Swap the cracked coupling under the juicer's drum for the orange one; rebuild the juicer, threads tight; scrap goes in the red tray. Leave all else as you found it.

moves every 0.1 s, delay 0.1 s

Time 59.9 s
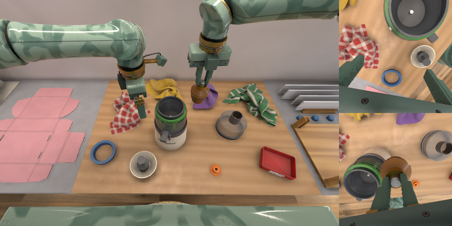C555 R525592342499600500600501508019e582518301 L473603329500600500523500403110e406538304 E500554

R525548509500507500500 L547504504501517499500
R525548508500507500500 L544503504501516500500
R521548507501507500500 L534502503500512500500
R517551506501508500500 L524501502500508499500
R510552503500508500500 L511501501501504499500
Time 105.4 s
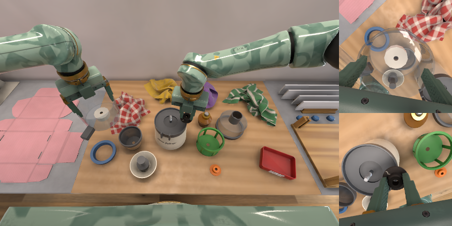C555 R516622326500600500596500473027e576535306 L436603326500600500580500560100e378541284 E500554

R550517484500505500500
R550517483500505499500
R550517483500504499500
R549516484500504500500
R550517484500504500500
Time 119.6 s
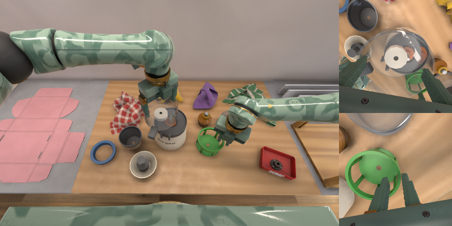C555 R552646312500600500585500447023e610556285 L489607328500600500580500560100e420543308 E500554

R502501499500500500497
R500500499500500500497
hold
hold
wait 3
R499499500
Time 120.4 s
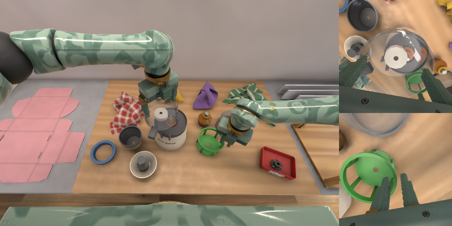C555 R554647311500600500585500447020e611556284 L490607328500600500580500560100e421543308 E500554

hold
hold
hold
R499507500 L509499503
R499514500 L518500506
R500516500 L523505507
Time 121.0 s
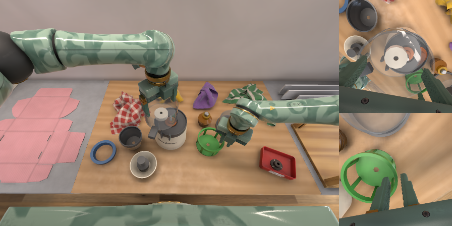C555 R553648311500600500585500447020e611557284 L491607329500600500580500560100e422543309 E500554

R501514500 L521511506
R500508500 L513515503
R499503499 L504517501
L500519500
L500520499
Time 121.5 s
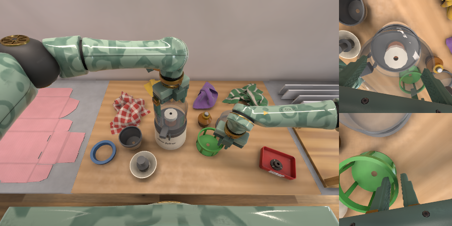C555 R553653312500600500585500447020e609560284 L499614331500600500580500560100e431547309 E500554

L500517499
L500511499
L500505500
L500501499
hold
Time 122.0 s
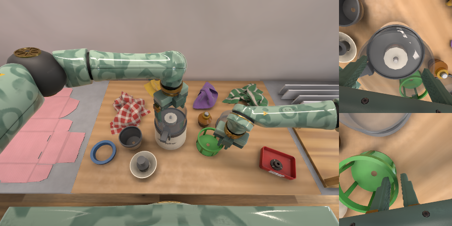C555 R553654311500600500585500447020e609560284 L499621331500600500580500560100e432552309 E500554

hold
L500499500500500500490
L500499500500500500490
L500499500500500500490
L499499499500500500488
hold
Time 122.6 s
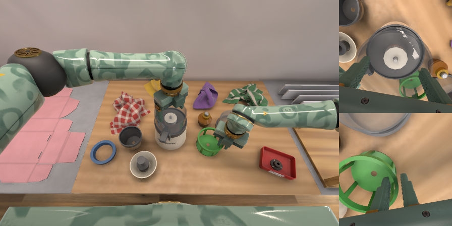C555 R553654311500600500585500447020e609560284 L499621331500600500580500560088e432552309 E500554

hold
L500500500
R500499500
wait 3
L500499498
L500499498500500500527
hold
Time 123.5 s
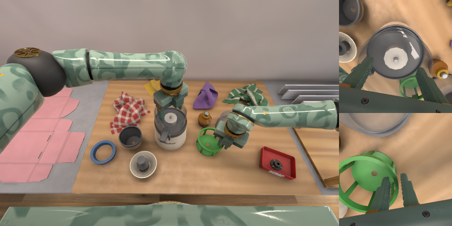C555 R553653312500600500585500447020e609560284 L499621331500600500580500560078e432552309 E500554

hold
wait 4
L500499500
L501499501
hold
L500500500
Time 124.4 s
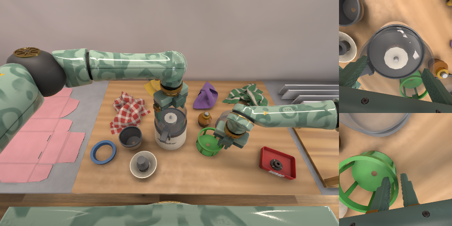C555 R553653312500600500585500447020e609560284 L499621331500600500580500560100e432552309 E500554

hold
L499500499500500500490
L500500499500500500490
L500500499500500500490
L500500500500500500488
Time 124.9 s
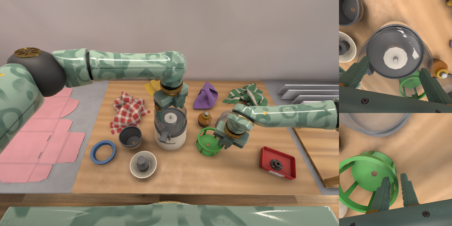C555 R553653312500600500585500447020e609560284 L499621331500600500580500560090e432552309 E500554

hold
hold
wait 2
L499499498
L498499498500500500527
hold
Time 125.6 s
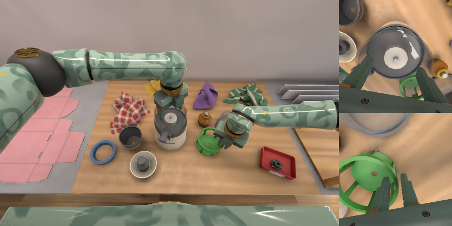C555 R553653312500600500585500447020e609560284 L499621331500600500580500560078e432552309 E500554

L500499499
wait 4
L500498500
L500498501
L501499501
L501500500
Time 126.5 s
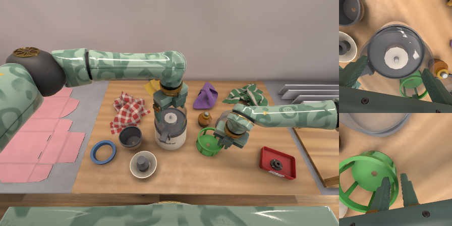C555 R553653312500600500585500447020e609560284 L499621331500600500580500560101e431552309 E500554

L500500499
hold
L499500500500500500490
L500500500500500500490
L500500499500500500490
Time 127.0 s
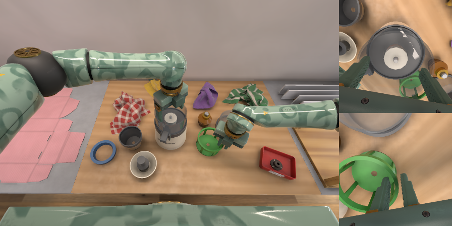C555 R553653312500600500585500447020e609560284 L499621331500600500580500560091e432552309 E500554

L500499499501500500487
hold
L500500500500500500500
L500500500
hold
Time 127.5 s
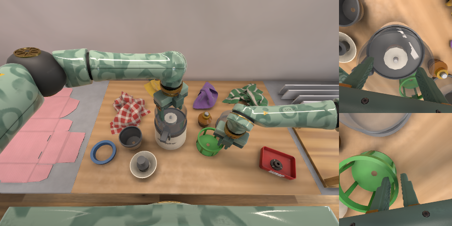C555 R553653312500600500585500447020e609560284 L499621331500600500580500560078e432552309 E500554

hold
R500500499500500500480
hold
hold
R500499500
R500493500 L500506499500500500493
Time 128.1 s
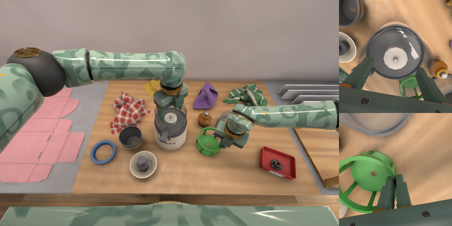C555 R553654311500600500585500447006e609560284 L499621331500600500580500560078e432552309 E500554

R500483500 L499516500
R501469502 L499524500500500500489
R503456507 L499525501
R505449511 L500520500
R506448513
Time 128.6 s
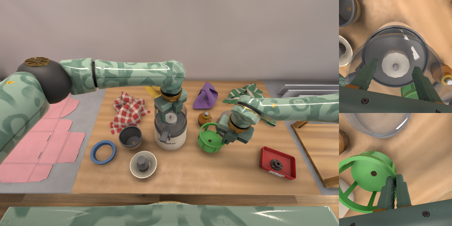C555 R554642313500600500585500447006e612554284 L499630332500600500580500560064e433557308 E500554

R507447514
R508446515 L499499500
R508447515
R508450514
R507456512
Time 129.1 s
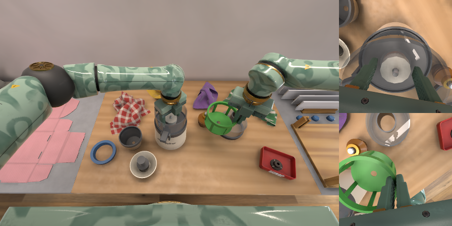C555 R558614320500600500585500447006e616539281 L499632332500600500580500560064e433559307 E500554

R505466509
R503479506500501501500
hold
R500498500500500500500
hold
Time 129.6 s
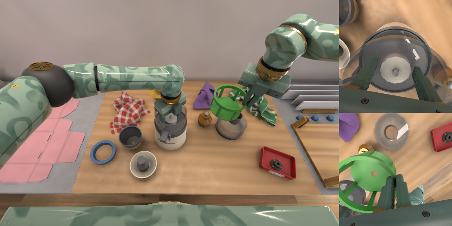C555 R561599325500600500585500447006e617532280 L499632332500600500580500560064e433559307 E500554

R500499500
hold
L500500499500500500460
L500500499500500500460
L500500499500500500460
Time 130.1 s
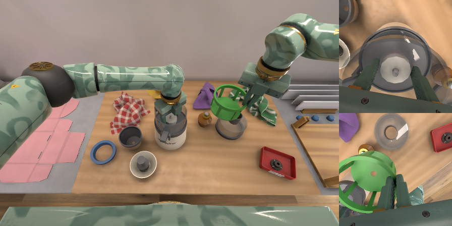C555 R561599325500600500585500447006e617532280 L499632332500600500580500560059e433559307 E500554

L500500500500500500490
L500500500500500500490
L500502500500500500490
L500502500500513500500
L500502500500534500500
L500502500500550500500
L500502500500558501500
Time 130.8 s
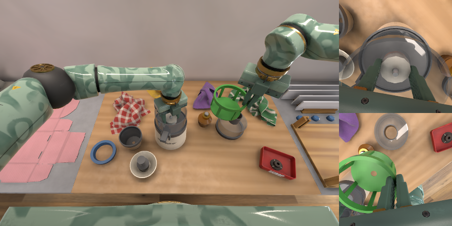C555 R561599325500600500585500447006e617532280 L499632332500600500591500542050e433560307 E500554

L499502500500559501500
L499502500500558501500
L499502500500557501500
L499502500500558501500
L499502500500558501500
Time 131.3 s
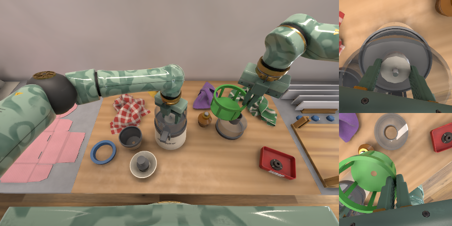C555 R561599325500600500585500447006e617532280 L499632332501600500577499436050e432564306 E500554

L499502500501559501500
L499502500501558501500
L499502500501557501500
L499502500501558501500
L499501500501558501500
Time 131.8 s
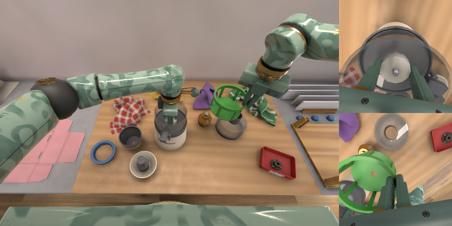C555 R561599325500600500585500447006e617532280 L499632332500600499484499401050e432567305 E500554

L499501500501558500500
L499501500501558500500
L499501500501558500500
L499501500501559500500
L499501500501558500500
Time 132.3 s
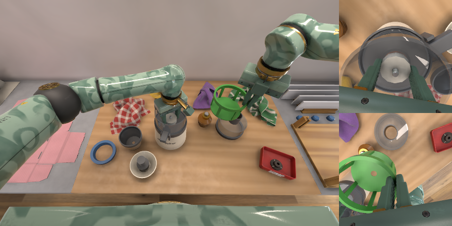C555 R561599325500600500585500447006e617532280 L499632332500600499407500463050e433570304 E500554

L499501500501558500500
L499501500500557500500
L499501500500557500500
L499501500500558500500
L499501500500558500500
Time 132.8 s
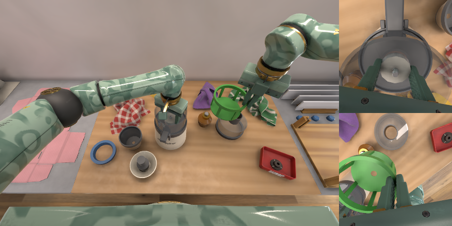C555 R561599325500600500585500447006e617532280 L499632332500600500420500561050e433572303 E500554

L500501500500559500500
L500500500500558500500
L500500500500546500500
L500500500500523500500
hold
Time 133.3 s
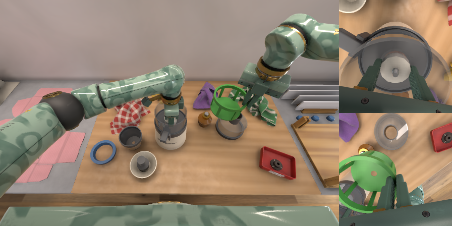C555 R561599325500600500585500447006e617532280 L499633332500600500496500600050e433574301 E500554

hold
L500500500500500500514
hold
hold
L500500499
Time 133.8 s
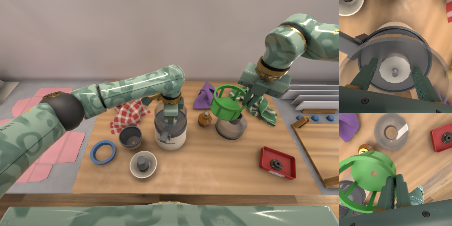C555 R561599325500600500585500447006e617532280 L499633332500600500502500600064e433575301 E500554

L499500499500496500500
L499500499500477500500
L500499500500457500500
L500499500500445500500
L500499499500444500500
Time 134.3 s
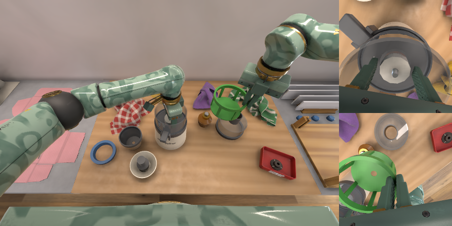C555 R561599325500600500585500447006e617532280 L499633332500600500462500592064e433574302 E500554

L500500499500443500500
L500499500500443500500
L500499500500443500500
L500500499500443500500
L500500499500442500500
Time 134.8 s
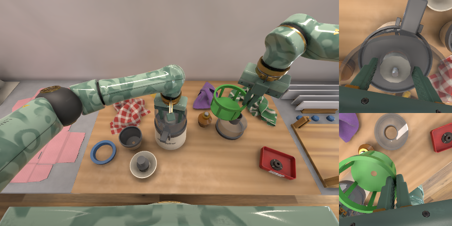C555 R561599325500600500585500447006e617532280 L499633332500600500403500525064e433571303 E500554

L499499500500443500500
L499499500501443500500
L500500500501443500500
L500500499500443500500
L500499500500443499500e500498501
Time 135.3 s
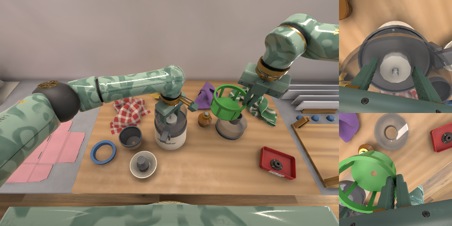C555 R561599325500600500585500447006e617532280 L499633332500600500429500430064e432569304 E500554

L500499500500444499500
L500500499500443500500
L500499499500442500500
L500499499500443500500
L500499500500444499500
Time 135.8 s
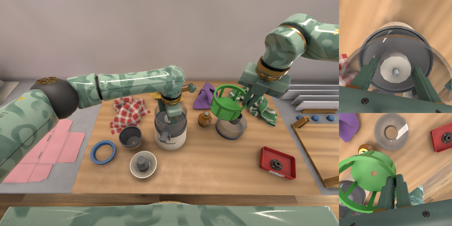C555 R561600325500600500585500447006e617532280 L499633332500600500524500403064e433567305 E500554

L500500500500443499500
L500500499500443499500
L500499499500444500500
L500499500500443500500
L500500500500443500500
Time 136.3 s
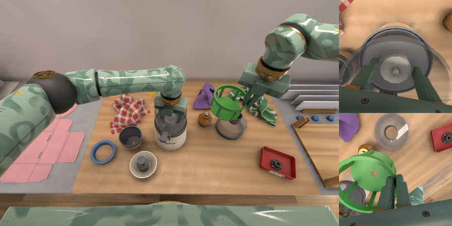C555 R561600325500600500585500447006e617532280 L499633332500600500598500479064e433563306 E500554

L500499500500443499500
L500499499500443499500
L499499499500442499500
L500499499500447500500
L500500500500466500500
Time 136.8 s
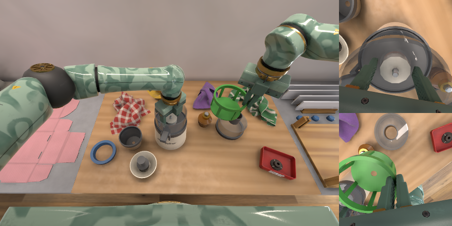C555 R561600325500600500585500447006e617532280 L499633332500600500568500573064e433560307 E500554

L500500500500487500500
hold
hold
L500499499500501500460
L500499499500500500460
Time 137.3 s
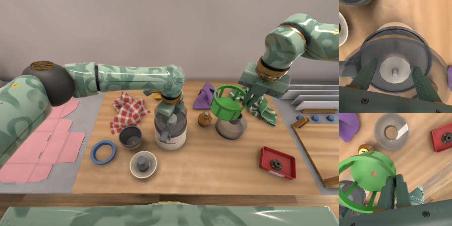C555 R561600325500600500585500447006e617532280 L499633332500600500551500586064e433558307 E500554

L500499500500500500460
L500499500500500500490
L500499500501504500490
L500499500500523500490
L500500500500544500500
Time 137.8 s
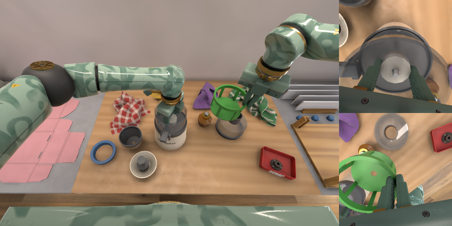C555 R561599325500600500585500447006e617532280 L499633332500600500553500585050e433558307 E500554

L500500500500555500500
L500500500500557500500
L500500500500557500500
L500500500500556500500
L499500500500557500500
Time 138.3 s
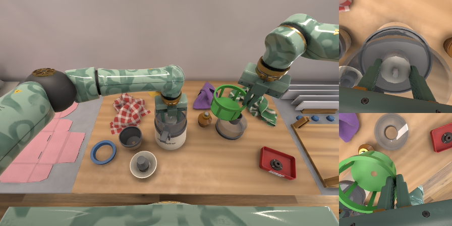C555 R561599325500600500585500447006e617532280 L499633332500600500600500499050e433562306 E500554

L499500500500557501500
L499500500500557501500
L499500500500557501500
L499500500500557501500
L499500500501557501500
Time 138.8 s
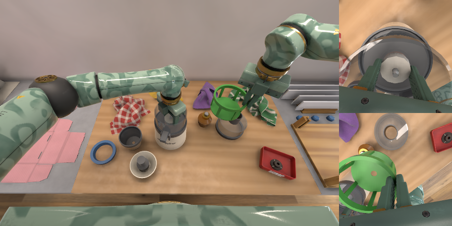C555 R561600325500600500585500447006e617532280 L499633332500600499551499414050e432566305 E500554

L499500500501557501500
L499500500501556501500
L499500500501556501500
L499500500501557501500
L499500500501557500500
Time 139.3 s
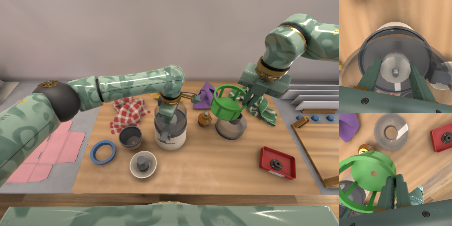C555 R561600325500600500585500447006e617532280 L499633332500600499453499412050e432569304 E500554

L499500500501557500500
L499500500501557500500
L499500500500556500500
L499500500500557500500
L499500500501557500500
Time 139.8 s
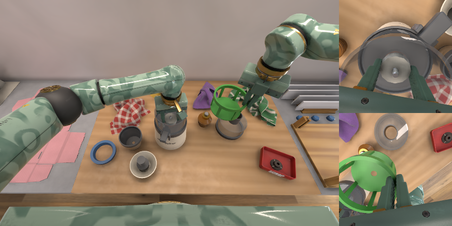C555 R561600325500600500585500447006e617532280 L499633332500600499400500495050e433571303 E500554

L499500500500557500500
L499500500500557500500
L499500500500557500500
L499500500500557500500
L499500500500557500500
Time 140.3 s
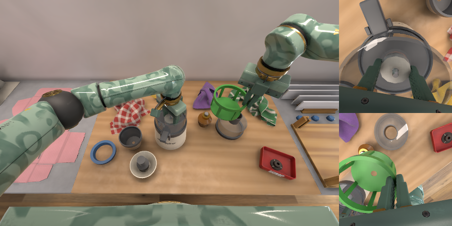C555 R561600325500600500585500447006e617532280 L499633332500600500443500582050e433574302 E500554

L499500500500553500500
L500500500500534500500
hold
hold
L499500500500500500500
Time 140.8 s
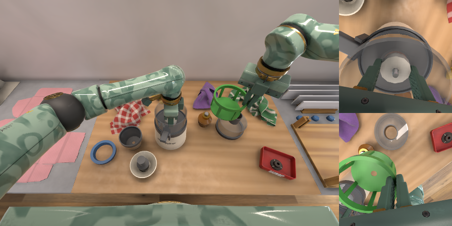C555 R561600325500600500585500447006e617532280 L499633332500600500501500600050e433575301 E500554

hold
L499500500500500500514
hold
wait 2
L501499499500496500500
L501499499500477500500
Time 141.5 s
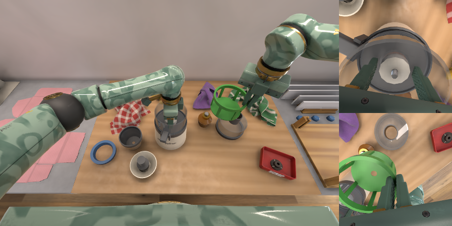C555 R561600325500600500585500447006e617532280 L499633332500600500502500600064e433575301 E500554

L500500499500456500500
L500500499500445500500
L500499500500444500500
L500499500501443500500
L500499499501442500500
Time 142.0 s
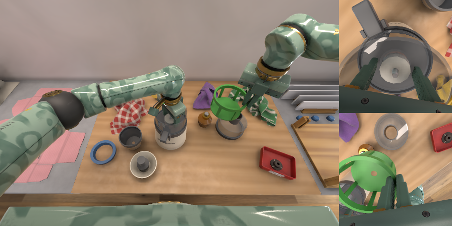C555 R561600325500600500585500447006e617532280 L499633332500600500435500576064e433573302 E500554

L500499499500443499500
L500500500500444499500
L499500500500443500500
L500499499500442500500
L500499499500443500500
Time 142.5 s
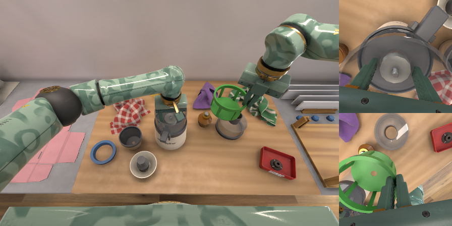C555 R561600325500600500585500447006e617532280 L499633332500600500401500484064e433571303 E500554

L500499500500444500500
L500500500500443500500
L500500499500443500500
L500499500500442500500
L500499500500443499500
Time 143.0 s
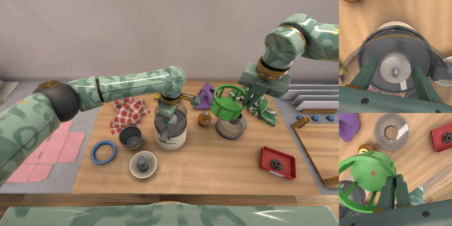C555 R561600325500600500585500447006e617532280 L499633332500600500463500407064e433568304 E500554

L500500499500443499500
L499499499500443500500
L499499500500443500500
L500499500500443500500
L500500499500443500500
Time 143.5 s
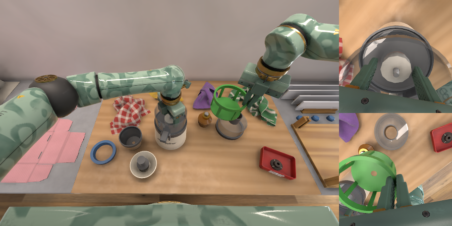C555 R561600325500600500585500447006e617532280 L499633332500600500561500421064e432565305 E500554

L500499499500443499500
L500500499500443499500
L500499500500443500500
L500499500500444500500
L500499500500443500500
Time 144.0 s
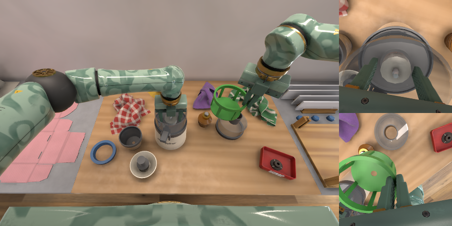C555 R561600325500600500585500447006e617532280 L499633332500600500600500501064e433562306 E500554

L500500499500443499500
L500499499500447499500
L500500499500466500500
L500499500
hold
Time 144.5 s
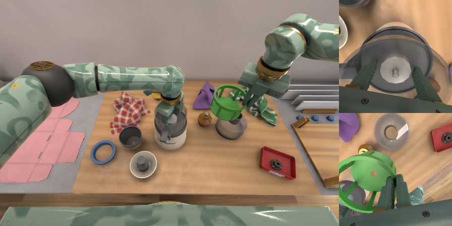C555 R561600325500600500585500447006e617532280 L499633332500600500552500585064e433558307 E500554

hold
L500500499500500500460
L500500499500500500460
L500500500500500500460
L500499500501500500490
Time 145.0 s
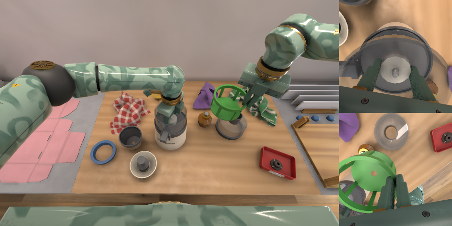C555 R561600325500600500585500447006e617532280 L499633332500600500551500586051e434558307 E500554

L500499500501504500490
L500499500500523500490
L500500500500544500500
L500500500500554500500
L500500500500556500500
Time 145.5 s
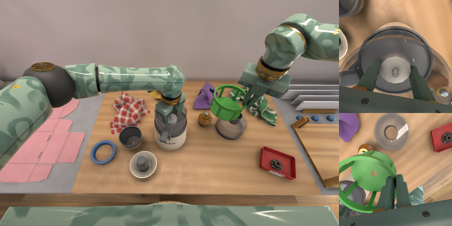C555 R561599325500600500585500447006e617532280 L499633332500600500575500566051e433560307 E500554

L500500500500557500500
L500500499500557500500
L500500499500558500500
L499500499500557500500
L499500499500557501500
